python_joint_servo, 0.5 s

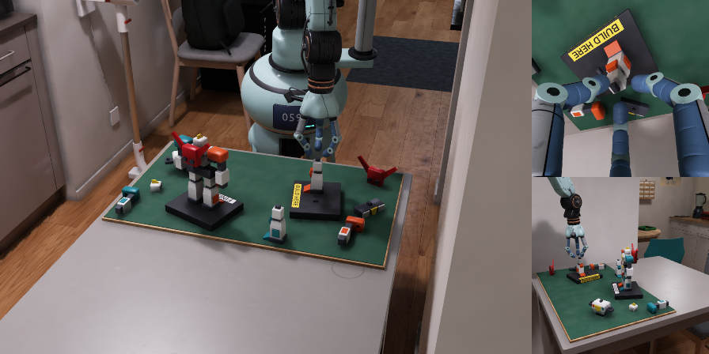R joints -3 22 119 -4 26 -104, 421 21 897, 8 -2 -100, -35 94 -4, 28, tips 0 -22 146, 19 11 146, -20 12 146. Torso joints 275. Base. Camera 1769 -138 1603, -86 2 -50, 3 100 0
arm.servo_j([-0.061, 0.386, 2.085, -0.066, 0.456, -1.810])
arm.gripper.move(0.028)
arm.move_thumb(0.000, -0.022, 0.146)
arm.move_index(0.019, 0.011, 0.146)
arm.move_middle(-0.020, 0.012, 0.146)
torso.move(0.275)
base.move(0.000, 0.000, 0.000)

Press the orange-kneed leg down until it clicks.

arm.servo_j([-0.050, 0.406, 2.016, -0.023, 0.552, -1.859])
arm.gripper.move(0.014)
arm.move_thumb(0.000, -0.014, 0.146)
arm.move_index(0.011, 0.006, 0.146)
arm.move_middle(-0.015, 0.008, 0.146)
